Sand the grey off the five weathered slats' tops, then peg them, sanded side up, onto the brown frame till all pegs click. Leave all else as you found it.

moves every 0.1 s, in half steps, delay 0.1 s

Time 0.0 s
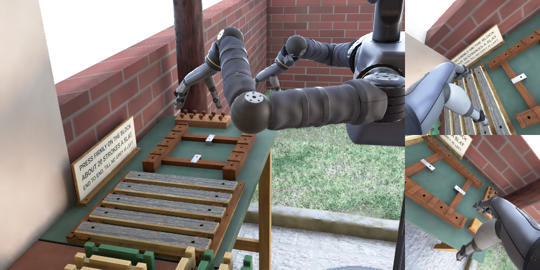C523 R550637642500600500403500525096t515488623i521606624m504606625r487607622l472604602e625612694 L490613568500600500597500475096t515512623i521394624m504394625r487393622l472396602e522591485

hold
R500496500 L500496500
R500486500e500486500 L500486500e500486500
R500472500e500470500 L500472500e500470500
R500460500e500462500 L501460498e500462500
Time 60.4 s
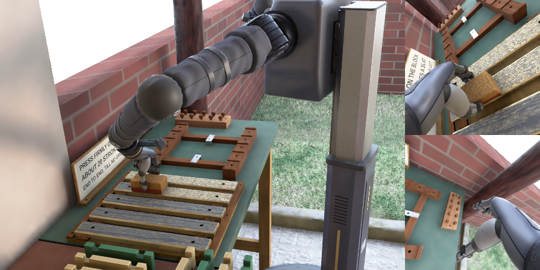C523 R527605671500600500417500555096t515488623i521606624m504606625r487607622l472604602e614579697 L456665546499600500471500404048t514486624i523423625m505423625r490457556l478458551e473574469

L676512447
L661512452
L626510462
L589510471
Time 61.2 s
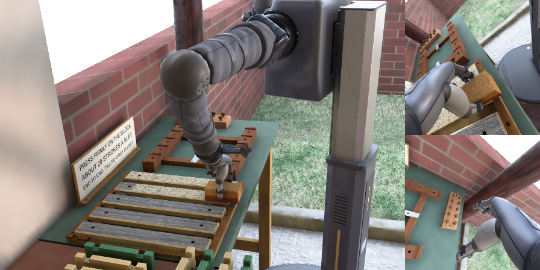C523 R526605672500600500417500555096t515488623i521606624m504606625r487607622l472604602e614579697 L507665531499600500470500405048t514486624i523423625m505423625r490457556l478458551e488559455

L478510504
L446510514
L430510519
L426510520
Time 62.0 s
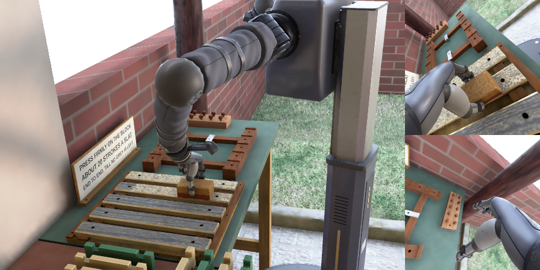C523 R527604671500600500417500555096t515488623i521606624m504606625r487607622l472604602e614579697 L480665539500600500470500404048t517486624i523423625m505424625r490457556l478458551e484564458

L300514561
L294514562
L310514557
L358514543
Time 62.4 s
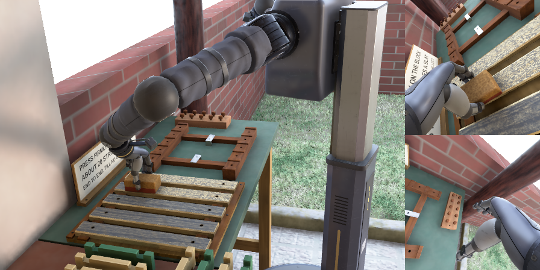C523 R527605671500600500417500555096t515488623i521606624m504606625r487607622l472604602e615579697 L439665552500600500470500405048t517486624i523423625m505424625r490457556l478458551e470576472

L483514507
L603514468
L678514443t506455485
L705512432t506456485m501522493
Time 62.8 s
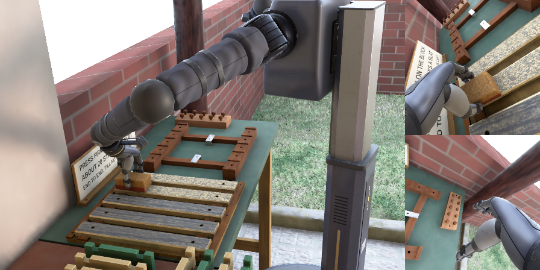C523 R526605672500600500417500555096t515488623i521606624m504606625r487607622l472604602e615579697 L442665551499600500471500404048t513486624i523423625m505423625r490457556l478458551e469578475

L699512437
L681512445
L667512449
L632510459
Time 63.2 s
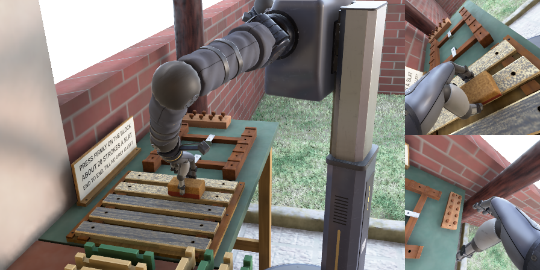C523 R527605672500600500417500555096t515488623i521606624m504606625r487607622l472604602e615579697 L483665538498600500471500404048t513486624i524423625m507423625r490457556l478458551e482565459

L592510471
L569510478
L564510479
Re500498500 L564510479e511506494
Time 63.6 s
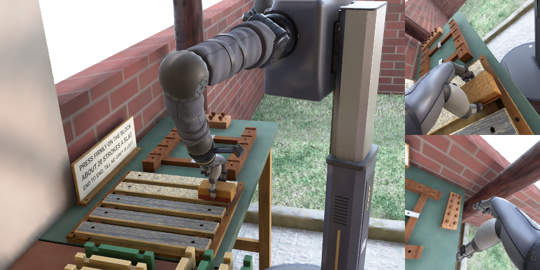C523 R526605671500600500417500555096t515488623i521606624m504606625r487607622l472604602e614579697 L502665532499600501470500404048t513486624i524423625m507423625r490457556l478458551e487560456

L544510486
L496510499
L454510510
L435510517
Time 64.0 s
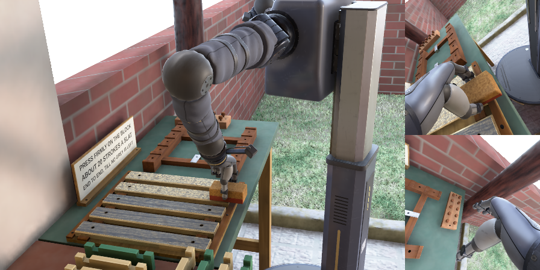C523 R527605671500600500417500555096t515488623i521606624m504606625r487607622l472604602e614579697 L507665531500600500470500404048t515486624i524423625m507423625r490457556l478458551e488559455

L429510520
L423510521
L391512530
L351512542
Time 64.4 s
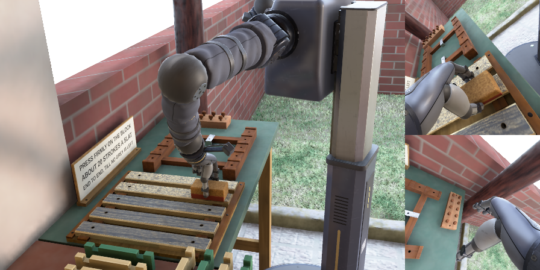C523 R527605671500600500417500555096t515488623i521606624m504606625r487607622l472604602e615579697 L492665535500600500470500404048t515486624i524423625m507423625r490457556l478458551e486561456

L328512551
L308514558
L294514562
L301514560
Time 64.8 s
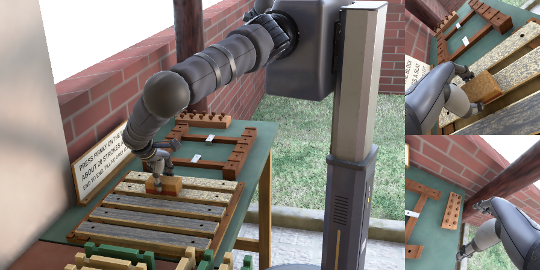C523 R527605671500600500417500555096t515488623i521606624m504606625r487607622l472604602e615579697 L455665547500600500470500405048t516486624i524423625m507423625r490457556l478458551e477572465

L321516556
L417514525
L551514484
L648514452
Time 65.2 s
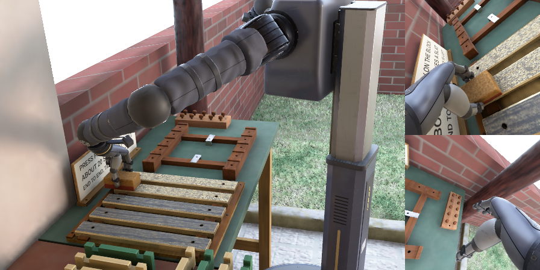C523 R526605672500600500417500555096t515488623i521606624m504606625r487607622l472604602e615579697 L429665555500600500471500404048t514486624i524423625m507423625r490457556l478458551e466583481

L697512436
L705512435
L689512442
L672512449
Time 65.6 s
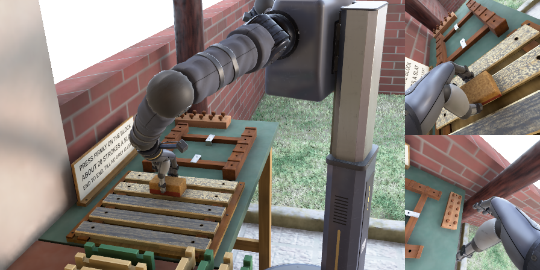C523 R527604671500600500417500555096t515488623i521606624m504606625r487607622l472604602e615579697 L469665542498600500471500404048t512486624i524423625m507423625r490457556l478458551e479571463

L651510455
L611510464
L578510475
L564510479
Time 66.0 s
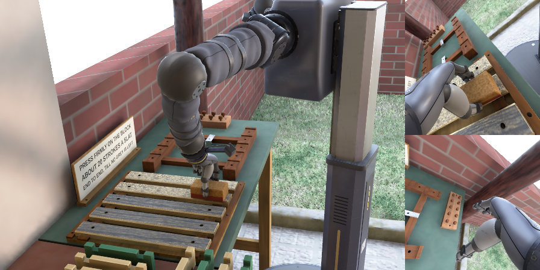C523 R527605672500600500417500555096t515488623i521606624m504606625r487607622l472604602e614579697 L497665534499600501470500404048t513486624i524423625m507423625r490457556l478458551e486561457

L560510480
Re498500499 L560510480e512506492
L530510489
L485510502
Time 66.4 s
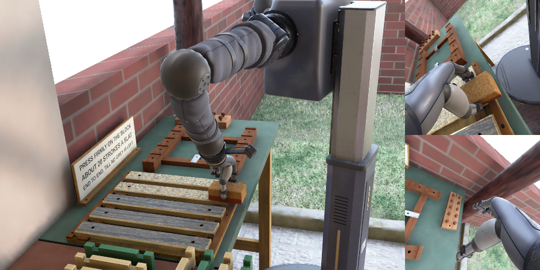C523 R526605672500600500417500555096t515488623i521606624m504606625r487607622l472604602e614579697 L509665530499600501470500404048t513486624i524423625m507423625r490457556l478458551e488559455

L450510512
L435510517
L432510520
L430510519
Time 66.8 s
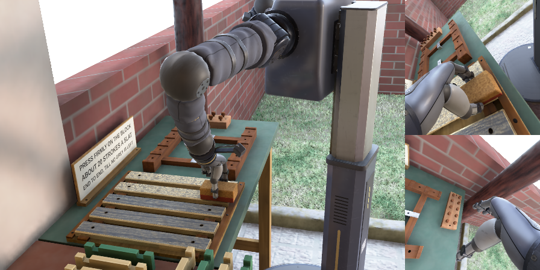C523 R527605671500600500417500555096t515488623i521606624m504606625r487607622l472604602e615579697 L500665533500600500470500404048t515486624i524423625m507423625r490457556l478458551e487560456

L432510517t503455485
L407512525
L343514546
L326512553e455562543
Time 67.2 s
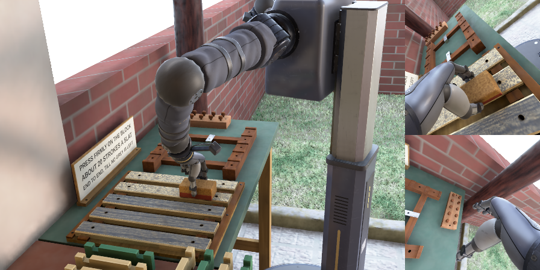C523 R527604671500600500417500555096t515488623i521606624m504606625r487607622l472604602e615579697 L482666538500600500470500405048t515486624i524423625m507423625r490457556l478458551e484563458

L393510534e472544529
L464510511
L492510501
hold
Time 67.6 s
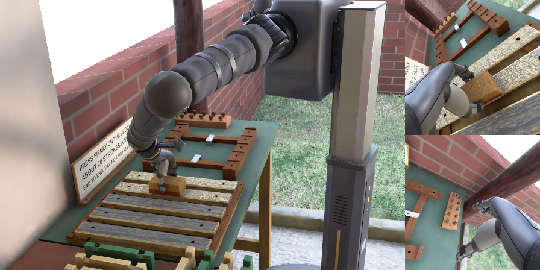C523 R526605672500600500417500555096t515488623i521606624m504606625r487607622l472604602e614579697 L463665544500600500470500405048t515486624i524423625m507423625r490457556l478458551e478571463

L468512509t505455485
L396514531
L336514548
L322514554
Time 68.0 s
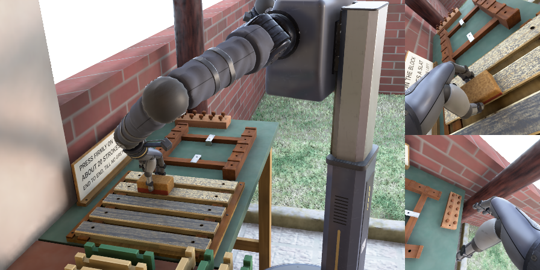C523 R527604671500600500417500555096t515488623i521606624m504606625r487607622l472604602e614579697 L450665548500600500470500405048t516486624i524423625m507423625r490457556l478458551e475575467

L351514545
L471514509e490512521
L596514470e532466443
L673514445e555440410
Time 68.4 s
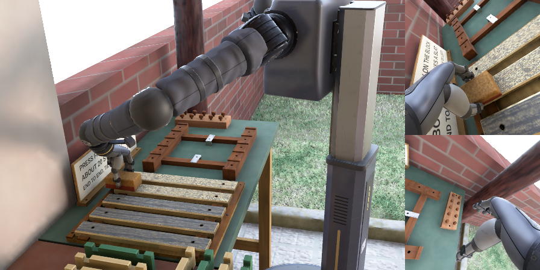C523 R526605672500600500417500555096t515488623i521606624m504606625r487607622l472604602e615579697 L432665554500600500471500404048t513486624i524423625m507423625r490457556l478458551e467584480

L704512434
L701512437
L681512445
L667512449
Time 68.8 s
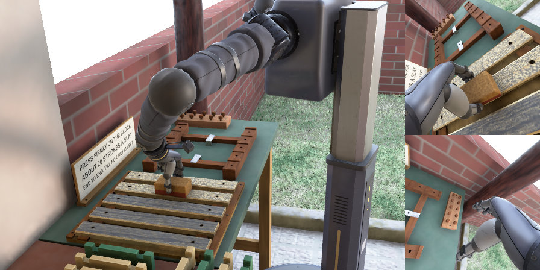C523 R527605671500600500417500555096t515488623i521606624m504606625r487607622l472604602e614579697 L473665541498600500471500404048t513486624i524423625m507423625r490457556l478458551e480569462

L635510458
L590510473
L561510482
L553510482
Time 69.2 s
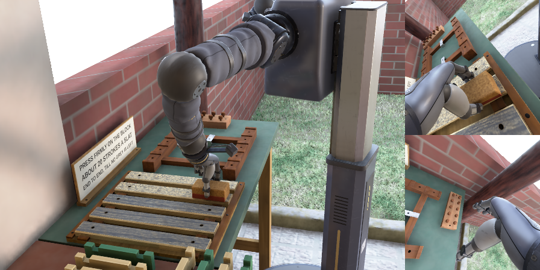C523 R527605671500600500417500555096t515488623i521606624m504606625r487607622l472604602e614579697 L498665534499600501470500404048t513486624i524423625m507423625r490457556l478458551e486560457

L553510482
L554510481
L543510484
L503510497
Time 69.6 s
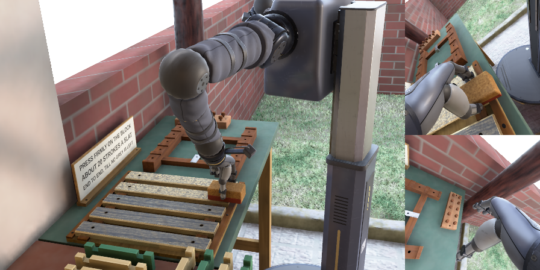C523 R526605672500600500417500555096t515488623i521606624m504606625r487607622l472604602e614579697 L509665530500600501470500405048t513486624i524423625m507423625r490457556l478458551e487559456

L462510507
L443510514
L437510517t503456485
L436510518
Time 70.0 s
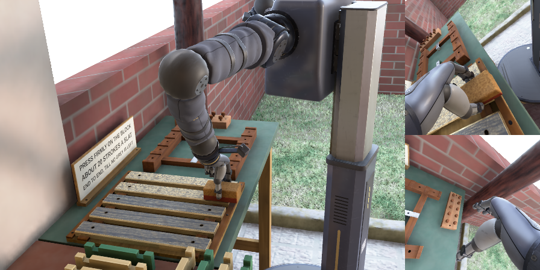C523 R527605671500600500417500555096t515488623i521606624m504606625r487607622l472604602e614579697 L502665532500600500470500404048t516486624i524423625m507423625r490457556l478458551e486559456

L429510520
L391512530
L351512542
L326512553
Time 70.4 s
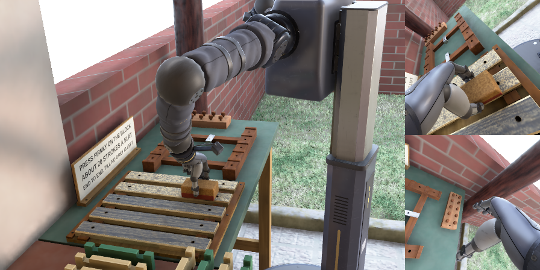C523 R527604671500600500417500555096t515488623i521606624m504606625r487607622l472604602e614579697 L484665538500600500470500405048t515486624i524423625m507423625r490457556l478458551e484563458

L308514558
L294514562
L303514558
L325516554
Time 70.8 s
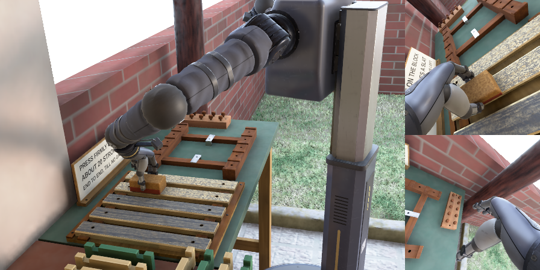C523 R527605671500600500417500555096t515488623i521606624m504606625r487607622l472604602e615579697 L443665550500600500470500405048t515486624i524423625m507423625r490457556l478458551e474579469

L431514522
L564514482
L655514450t506455486
L700512436t507456486
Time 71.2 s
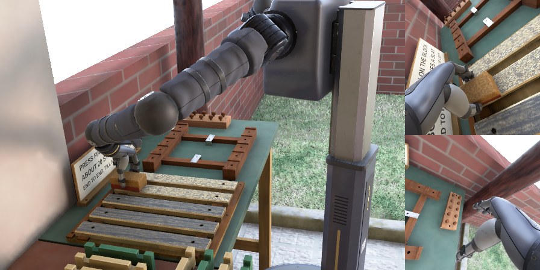C523 R526605672500600500417500555096t515488623i521606624m504606625r487607622l472604602e615579697 L438666552499600500471500404048t512486624i524424625m507423625r490457556l478458551e470585476

L705512435
L688512444
L671512448
L646510455
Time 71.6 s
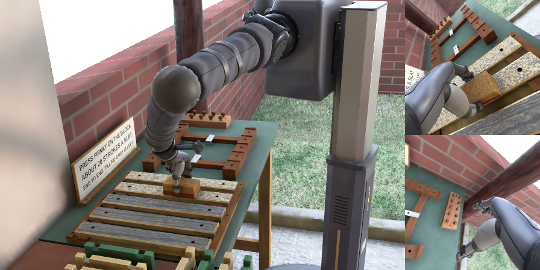C523 R527605672500600500417500555096t515488623i521606624m504606625r487607622l472604602e615579697 L479665539498600500471500404048t512486624i524424625m507423625r490457556l478458551e482567459

L601510469
L565510480
L553510482
L550510483
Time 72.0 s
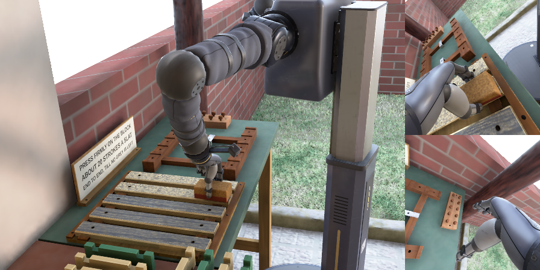C523 R527605671500600500417500555096t515488623i521606624m504606625r487607622l472604602e614579697 L499665533499600501470500405048t512486624i524424625m507423625r490457556l478458551e485560457

L550510483
L550510483
L530510489
L489510501
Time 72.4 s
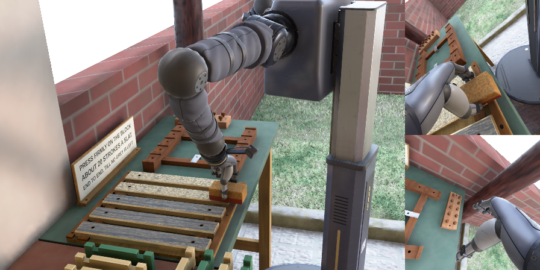C523 R526605672500600500417500555096t515488623i521606624m504606625r487607622l472604602e614579697 L510665530500600500470500405048t512486624i524424625m507423625r490457556l478458551e486558456

L460510510
L444510515
L440510517
L440510517
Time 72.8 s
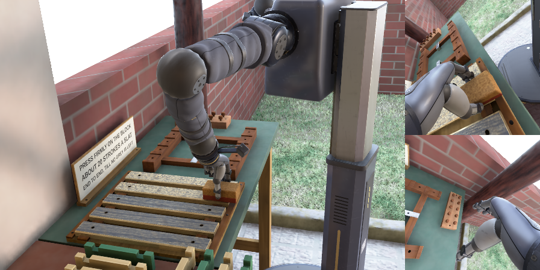C523 R527605671500600500417500555096t515488623i521606624m504606625r487607622l472604602e614579697 L502665532500600500470500404048t515486624i524423625m507423625r490457556l478458551e486559457

L437510517
L400512527t503455485
L358512541
L336512551t504455485
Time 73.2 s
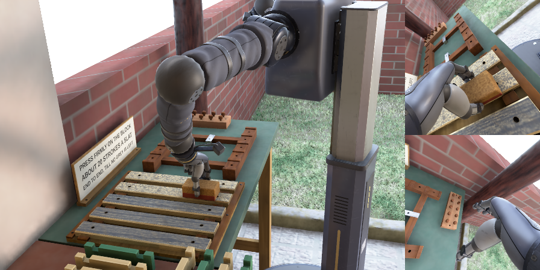C523 R527604671500600500417500555096t515488623i521606624m504606625r487607622l472604602e614579697 L485665537500600500470500405048t515486624i524423625m507423625r490457556l478458551e484562458

L315514556e470602543
L296514560e458618569
L303514558
L318514556
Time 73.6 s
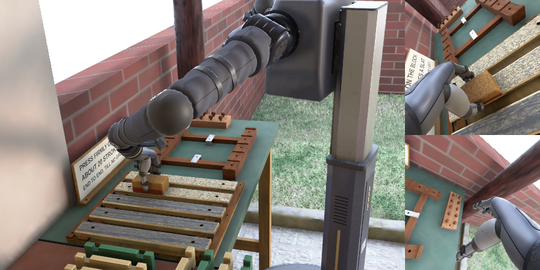C523 R527605671500600500417500555096t515488623i521606624m504606625r487607622l472604602e615579697 L445665550500600500470500405048t515486624i524423625m507423625r490457556l478458551e477582467

L404514530
L539514489
L639514454
L693512438
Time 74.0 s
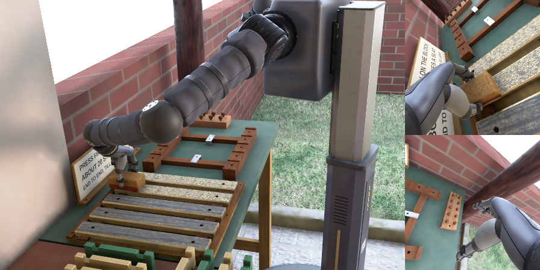C523 R526605672500600500417500555096t515488623i521606624m504606625r487607622l472604602e614579697 L436666553499600500471500404048t512486624i524424625m507423625r490457556l478458551e472591477

L705512435
L688512444
L670512449
L651510455
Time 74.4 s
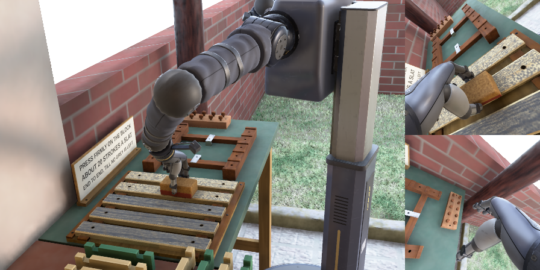C523 R527605671500600500417500555096t515488623i521606624m504606625r487607622l472604602e614579697 L477665540498600500470500404048t512486624i524424625m507423625r490457556l478458551e483569459

L611510464
L571510477
L553510482
L549510484
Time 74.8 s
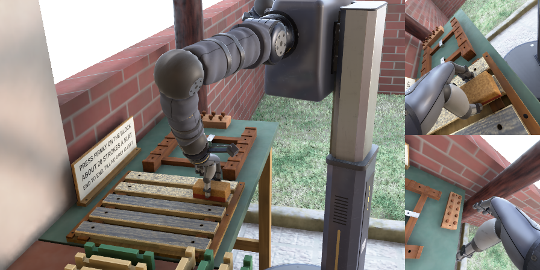C523 R527605671500600500417500555096t515488623i521606624m504606625r487607622l472604602e614579697 L498665534499600501470500405048t512486624i524424625m507423625r490457556l478458551e484559458

L549510484
L549510484
L546510484
L514510493
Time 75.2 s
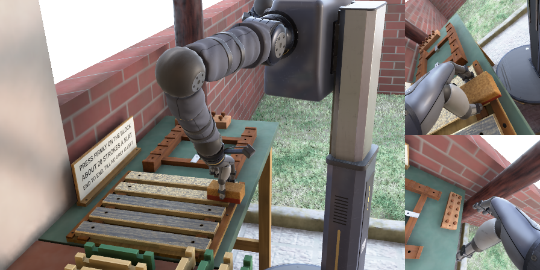C523 R526605672500600500417500555096t515488623i521606624m504606625r487607622l472604602e614579697 L509665531500600500470500405048t512486624i524424625m507423625r490457556l478458551e485558457

L475510505
L453510512
L443510514
L441510515
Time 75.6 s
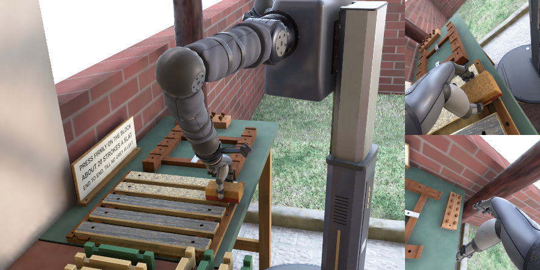C523 R527605671500600500417500555096t515488623i521606624m504606625r487607622l472604602e614579697 L504665532500600500470500405048t515486624i524423625m507423625r490457556l478458551e485558457

L444510515
L437510517t503455485
L397512530
L355512544
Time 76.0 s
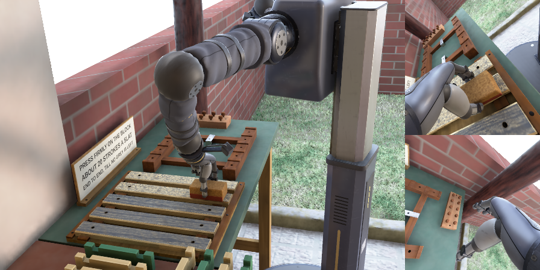C523 R527605671500600500417500555096t515488623i521606624m504606625r487607622l472604602e614579697 L492665535500600500470500405048t515486624i524423625m507423625r490457556l478458551e484560458

L332512549e497608519
L312512554e490634539
L298514557e471644576
L301514560t505455485e450626608
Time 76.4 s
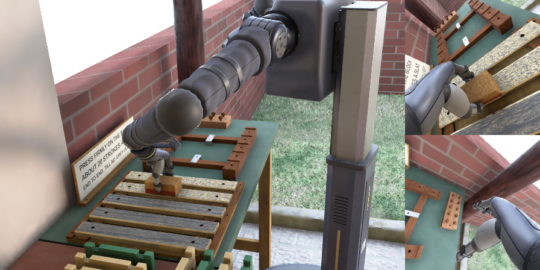C523 R527605671500600500417500555096t515488623i521606624m504606625r487607622l472604602e615579697 L455666547500600500470500405048t514486624i524423625m507423625r490457556l478458551e483580462

L322516554e442590624
L418514527
L553514485
L644514454
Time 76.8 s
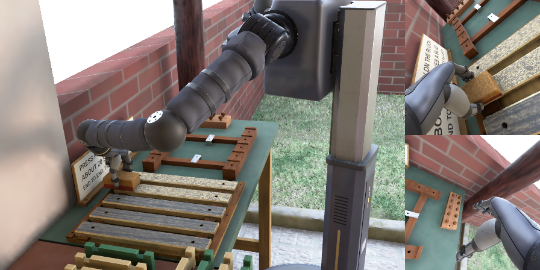C523 R526605672500600500417500555096t515488623i521606624m504606625r487607622l472604602e615579697 L429665555500600500471500404048t514486624i524423625m507423625r490457556l478458551e473598481

L682512441
L663512451
L591510476
hold
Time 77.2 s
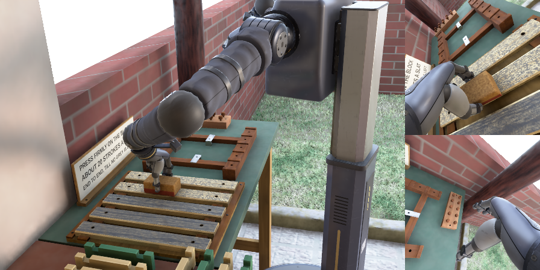C523 R527604671500600500417500555096t515488623i521606624m504606625r487607622l472604602e615579697 L462665544499600500470500405048t513486624i524423625m507423625r490457556l478458551e483581462

hold
hold
L506498487
L514486469
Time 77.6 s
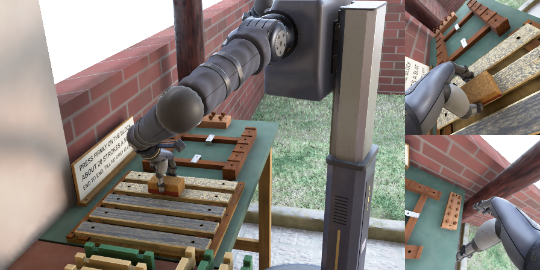C523 R527605671500600500417500555096t515488623i521606624m504606625r487607622l472604602e615579697 L463665544499600500470500405048t513486624i524423625m507423625r490457556l478458551e484578461

L526486437
L539494404
Re500498500 L547504403e501402498
L552518431t504455486
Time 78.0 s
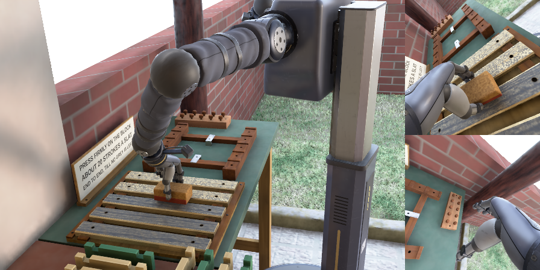C523 R526605671500600500417500555096t515488623i521606624m504606625r487607622l472604602e614579697 L470664527500600499470499404048t514486624i524423625m507423625r490457556l478458551e483559459

L571520456
L604512461
L614510461
L597510468
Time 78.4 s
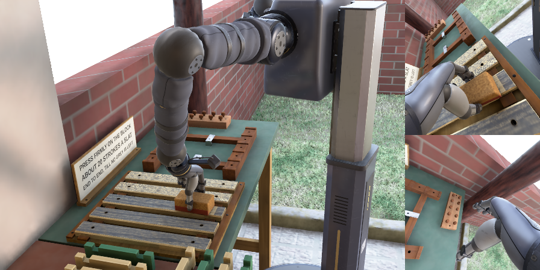C523 R526605672500600500417500555096t515488623i521606624m504606625r487607622l472604602e615579697 L488665517499600500471500404048t511486624i524424625m507423625r490457556l478458551e485549458

L579510473
L566510476
L507510498t509455485i498521495e511512491
L435510523e487520502
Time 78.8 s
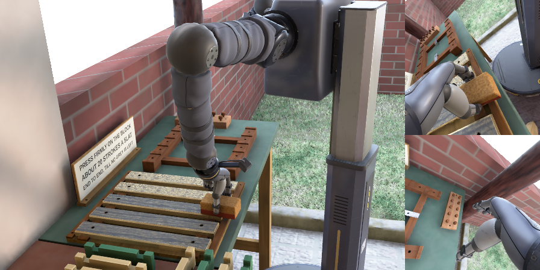C523 R526605672500600500417500555096t515488623i521606624m504606625r487607622l472604602e615579697 L503665512500600500471500404048t510486624i524424625m507423625r490457556l478458551e492547454

L385510535
L339512548
L300512561
L282512564
